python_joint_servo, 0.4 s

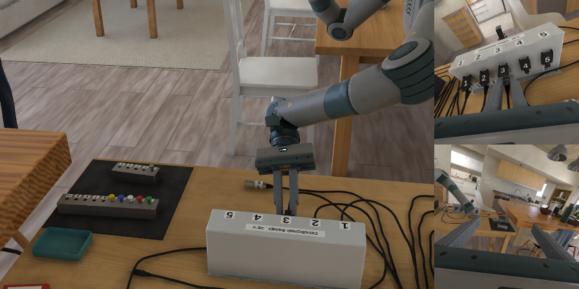R joints 31 27 -3 124 -88 69 -30, 566 -105 377, 32 95 -7, 94 -31 14, 128. L joints 66 76 -100 106 31 -105 -54, 418 730 68, -11 86 -49, 98 1 -20, 17. Torso joints 742. Camera 372 1614 761, 18 -85 -50, -98 -19 -3
right.servo_j([0.544, 0.477, -0.046, 2.158, -1.528, 1.200, -0.523])
right.gripper.move(0.128)
left.servo_j([1.146, 1.322, -1.749, 1.851, 0.549, -1.833, -0.951])
left.gripper.move(0.017)
torso.move(0.742)

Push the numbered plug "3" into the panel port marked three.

right.servo_j([0.545, 0.477, -0.047, 2.158, -1.529, 1.200, -0.523])
left.servo_j([1.140, 1.325, -1.752, 1.848, 0.538, -1.824, -0.947])
left.gripper.move(0.000)
